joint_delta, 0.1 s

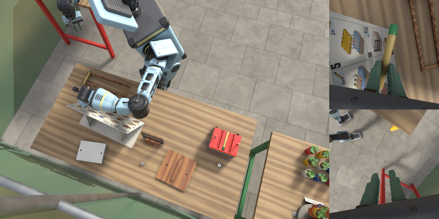R joints 123 56 -90 118 -77 97 -26, 408 -255 280, 0 0 -100, 100 -2 0, 20. L joints 127 54 -111 102 -73 68 -26, 506 253 219, 9 -25 -96, -94 -34 0, 14. Torso joints 471. Base. Camera 266 936 1540, -11 -32 -94, -91 41 -3

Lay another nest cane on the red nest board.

R501499500503501501504500 L501504500503500499499486 B490507532
